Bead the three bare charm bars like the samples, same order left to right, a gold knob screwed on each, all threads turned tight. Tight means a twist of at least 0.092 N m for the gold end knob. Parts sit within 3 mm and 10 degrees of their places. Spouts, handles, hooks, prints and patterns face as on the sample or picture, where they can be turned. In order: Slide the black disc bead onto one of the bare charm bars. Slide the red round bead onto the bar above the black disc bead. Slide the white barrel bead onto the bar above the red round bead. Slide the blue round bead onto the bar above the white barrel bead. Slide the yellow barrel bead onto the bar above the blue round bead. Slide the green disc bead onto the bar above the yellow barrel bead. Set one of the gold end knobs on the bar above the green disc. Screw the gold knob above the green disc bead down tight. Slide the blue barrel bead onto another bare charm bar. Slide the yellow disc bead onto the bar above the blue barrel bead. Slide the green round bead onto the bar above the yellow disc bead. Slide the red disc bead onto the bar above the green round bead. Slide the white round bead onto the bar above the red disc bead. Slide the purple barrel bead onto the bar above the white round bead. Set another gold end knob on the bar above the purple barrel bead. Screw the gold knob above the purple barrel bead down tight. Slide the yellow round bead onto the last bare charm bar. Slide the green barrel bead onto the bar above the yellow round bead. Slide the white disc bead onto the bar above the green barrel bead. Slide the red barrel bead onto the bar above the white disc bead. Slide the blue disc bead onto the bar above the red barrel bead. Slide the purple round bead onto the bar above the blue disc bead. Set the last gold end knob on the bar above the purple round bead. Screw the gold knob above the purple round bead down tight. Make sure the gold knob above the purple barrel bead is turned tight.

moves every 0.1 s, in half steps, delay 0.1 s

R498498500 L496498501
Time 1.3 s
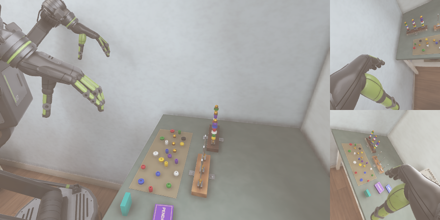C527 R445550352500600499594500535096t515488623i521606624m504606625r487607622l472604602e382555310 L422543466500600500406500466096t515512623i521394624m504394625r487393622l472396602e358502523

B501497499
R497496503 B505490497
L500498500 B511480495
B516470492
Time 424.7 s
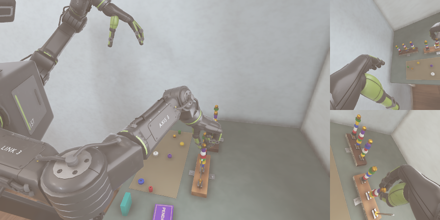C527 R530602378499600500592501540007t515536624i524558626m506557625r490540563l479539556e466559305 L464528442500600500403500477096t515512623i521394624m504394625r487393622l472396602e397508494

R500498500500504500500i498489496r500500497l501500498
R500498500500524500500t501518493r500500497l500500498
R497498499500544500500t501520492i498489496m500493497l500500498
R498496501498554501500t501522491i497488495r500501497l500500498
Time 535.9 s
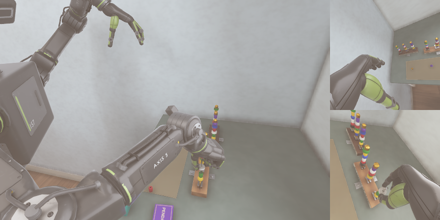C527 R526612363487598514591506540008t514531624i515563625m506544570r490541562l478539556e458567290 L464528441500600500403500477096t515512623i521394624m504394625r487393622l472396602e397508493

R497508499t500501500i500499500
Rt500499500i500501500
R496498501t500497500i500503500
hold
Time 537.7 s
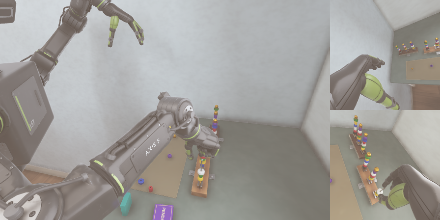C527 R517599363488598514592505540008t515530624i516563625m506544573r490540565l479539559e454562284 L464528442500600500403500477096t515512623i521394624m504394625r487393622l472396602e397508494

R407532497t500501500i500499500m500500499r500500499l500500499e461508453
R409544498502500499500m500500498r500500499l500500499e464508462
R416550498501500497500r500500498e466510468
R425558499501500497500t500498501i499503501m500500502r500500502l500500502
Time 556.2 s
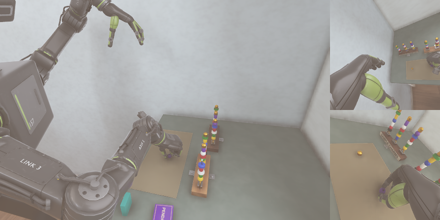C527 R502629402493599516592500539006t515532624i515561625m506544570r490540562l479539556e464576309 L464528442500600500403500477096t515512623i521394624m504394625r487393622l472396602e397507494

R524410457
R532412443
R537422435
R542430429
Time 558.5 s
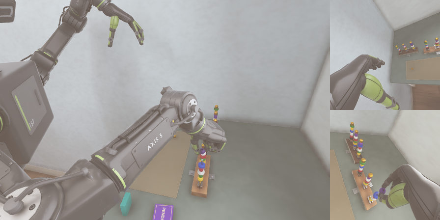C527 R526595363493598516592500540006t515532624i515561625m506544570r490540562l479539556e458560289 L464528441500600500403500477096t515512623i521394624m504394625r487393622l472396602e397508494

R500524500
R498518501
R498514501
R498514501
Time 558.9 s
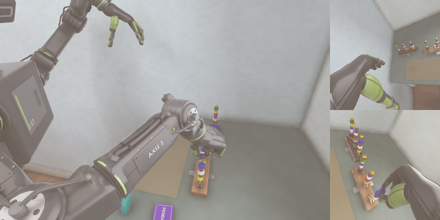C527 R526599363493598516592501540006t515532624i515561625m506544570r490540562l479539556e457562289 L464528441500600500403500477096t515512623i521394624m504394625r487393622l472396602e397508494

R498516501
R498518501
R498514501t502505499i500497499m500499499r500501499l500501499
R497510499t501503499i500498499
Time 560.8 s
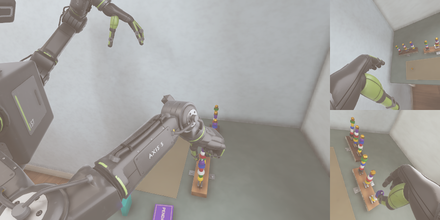C527 R526596365493598516592500540010t515529624i515565625m506544574r490540566l478539559e459560291 L464528441500600500403500477096t515512623i521394624m504394625r487393622l472396602e397507494

R474470600495500498500i500500501m500500501
R473488604495500498500r500500501
R472500607495500498500i500499500
R472510607495500498500
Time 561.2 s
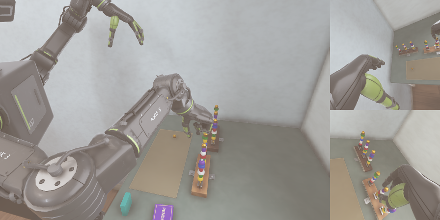C527 R521591387494599512592500540009t515530624i515565626m506544575r490540566l479539559e466557307 L464528442499600500403500477096t515512623i521394624m504394625r487393622l472396602e397507494

R473518604492500497500e522494586
R472524602492500497500
R474532600494500496500
R473540598494500496500
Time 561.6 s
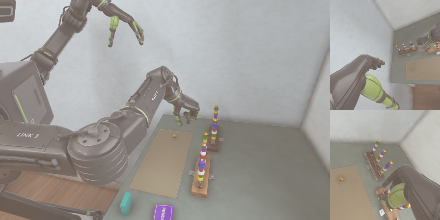C527 R515596410496600506592501540009t515530624i515564625m506544575r490540566l479539559e470558327 L464528442500600500403500477096t515512623i521394624m504394625r487393622l472396602e397508494

R475550593494500496500
R477558586495500498500
R480568576497500497500e487526578
R481576563497500497500e483530568
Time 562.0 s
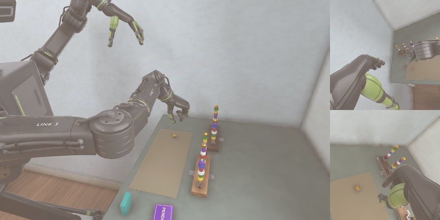C527 R510608430498600502592501540009t515530624i515564625m506544575r490540566l479539559e469563346 L464528442500600500403500477096t515512623i521394624m504394625r487393622l472396602e397507494

R488574541497500497500e483534551
R493564522e487534533
R497540508
R497520499
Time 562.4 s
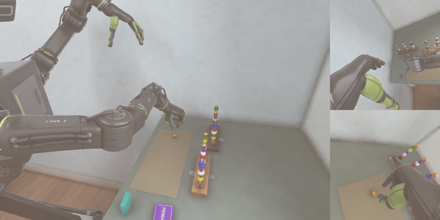C527 R508624438499600499592501540009t515530624i515564625m506544575r490540566l479539559e466569354 L464528442500600500403500477096t515512623i521394624m504394625r487393622l472396602e397507494

R499504496
hold
hold
R499498498
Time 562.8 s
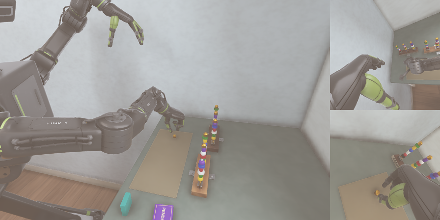C527 R508625438499600500592501540009t515530624i515564625m506544575r490540566l479539559e466570354 L464528442500600500403500477096t515512623i521394624m504394625r487393622l472396602e397507494

R499500498
R499512498
R499526496
R497530497
R497528499t500505500i500495500
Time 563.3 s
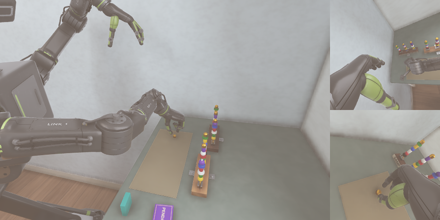C527 R508629438499600500592501540009t515530624i515564625m506544575r490540566l479539559e465572354 L464528442500600500403500477096t515512623i521394624m504394625r487393622l472396602e397507494

R499518498
R499508498t500505500i500495500
Rt500502499i500498499
Rt501504499i501496499m500500498r500501498l500500499
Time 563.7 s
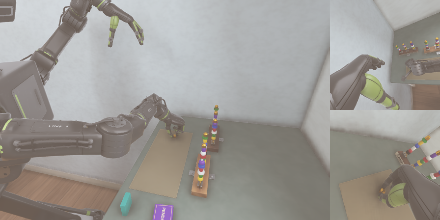C527 R508633438499600500592501540005t515533625i515561626m506544575r490540566l479539559e465574355 L464528442500600500403500477096t515512623i521394624m504394625r487393622l472396602e397507494

Rm500500497r500500497l500500498
Rt501505499i501495499m500500497r500500497
Rt500505499m500500497r500500497l500500498
hold
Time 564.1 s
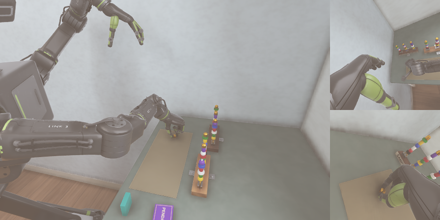C527 R508633438499600500592501540004t515533625i516560626m506544571r490540563l479539557e465574355 L464528442500600500403500477096t515512623i521394624m504394625r487393622l472396602e397507494

R499494496
R500468489
R503438480e514464475
R508422454
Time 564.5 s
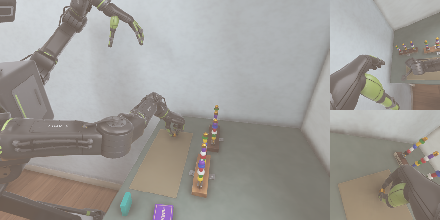C527 R509627436500600500592500540004t515533625i516560626m506544570r490540562l479539557e466570352 L464528442500600500403500477096t515512623i521394624m504394625r487393622l472396602e397507494

R514422430
R519428414
R520436407
R522444404
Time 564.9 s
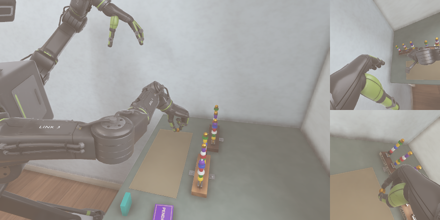C527 R513612419500600500592500540004t515533625i516560626m506544570r490540562l479539557e470563335 L464528442500600500403500477096t515512623i521394624m504394625r487393622l472396602e397507494

R521450402e501470416
R522454400
R521458398
R523464397
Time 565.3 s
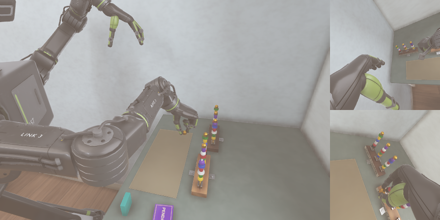C527 R518602398500600500592500540004t515533625i516560626m506544570r490540562l479539557e469558315 L464528442500600500403500477096t515512623i521394624m504394625r487393622l472396602e397507494

R523468397
R523472395
R523476397e472488431 Le500500500
R519484409e474490442
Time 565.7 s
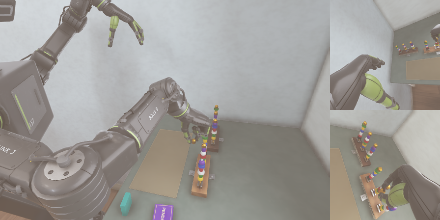C527 R523596375500600500592500540004t515533625i516560626m506544570r490540562l479539557e463556299 L464528442500600500403500477096t515512623i521394624m504394625r487393622l472396602e397507494

R515488426e480496458
R510494452e486496473
R505496474e494500489
Rt501505499m500500499r500501499l500501499
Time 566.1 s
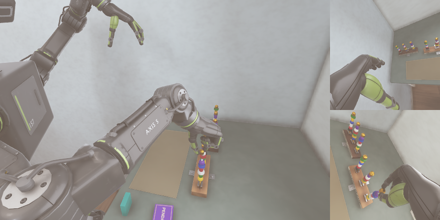C527 R526594363500600500592500540004t515533625i516560626m506544570r490540562l479539557e460556292 L464528441500600500403500477096t515512623i521394624m504394625r487393622l472396602e397507494

R497500499
hold
hold
R498498501
R498502501
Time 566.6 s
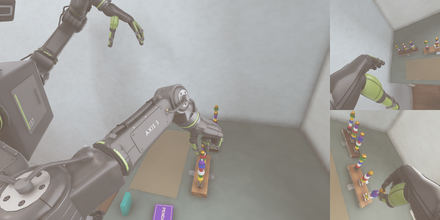C527 R526595363500600500592500540004t515533625i516560626m507544569r490541561l478540556e460556291 L464528441500600500403500477096t515512623i521394624m504394625r487393622l472396602e397507494

R498506501
R498508501
R500510500
R498510501
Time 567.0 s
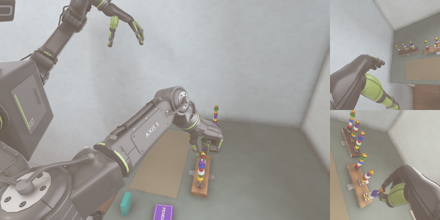C527 R526597363500600500592500540004t515533625i516560626m507544569r490541561l478540556e459557291 L464528442500600500403500477096t515512623i521394624m504394625r487393622l472396602e397507494

R498510501
R497508499
R497508499
R498508501
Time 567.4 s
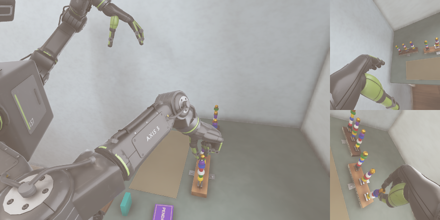C527 R526599363500600500592500540004t515533625i516560626m507544569r490541561l478540556e459558291 L464528442500600500403500477096t515512623i521394624m504394625r487393622l472396602e397507494

R498508501
hold
R498496501
hold
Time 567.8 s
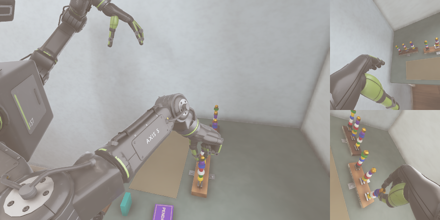C527 R526600363500600500592500540004t515533625i516560626m507544569r490541561l478540556e459558291 L463528442500600500403500477096t515512623i521394624m504394625r487393622l472396602e397507494

R498498501
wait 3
Rt500503499i500497499m500500501r500500501l500500501
Rt500497500i500503500m500500502r500500502l500500502
Rt500495500i501505500m500500503r500500503
Rt496497500i504504500m500500503l500500502
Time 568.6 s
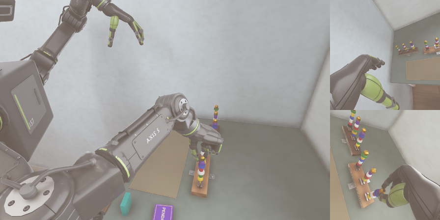C527 R526600363500600500592500540006t515531625i516561626m507544571r490541563l478540557e459558291 L464528441500600500403500477096t515512623i521394624m504394625r487393622l472396602e397507494

Rt491500500i508500500m500500503r500500502l500500502
Rt488504500i510496500r500500502
Rt490506500i509494500m500501502r500500502l501500502
Rt496507500i504494500
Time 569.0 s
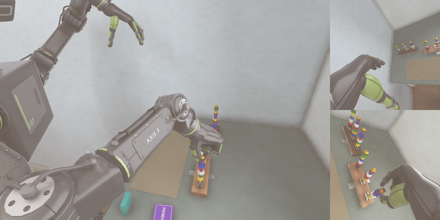C527 R526600363500600500592500540007t504531625i526561626m507544574r490541565l478540559e459558291 L464528441500600500403500477096t515512623i521394624m504394625r487393622l472396602e397507494

Rt502507500i499494500r500500501
Rt505507500i496493499m500500501r500500501
Rt506504500i496495499
Rr500500501l500500501
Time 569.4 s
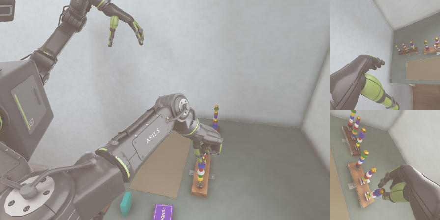C527 R526600363500600500592500540000t504537625i526554626m507545576r490541567l479540560e459558291 L464528441500600500403500477096t515512623i521394624m504394625r487393622l472396602e397507494

Rt505502499i497499499m500500501
Rt506502499i497499499
Rt507502499i496499499
Rt508502499i495499499
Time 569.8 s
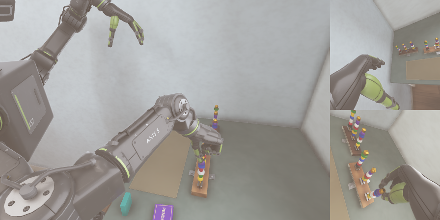C527 R526600363500600500592500540000t506536625i523556626m507545577r490541568l479540561e459558291 L464528442500600500403500477096t515512623i521394624m504394625r487393622l472396602e397507494

Rt509503499i495498499
Rt509504499i496497499
Ri497497499
Rt504500500i498501500
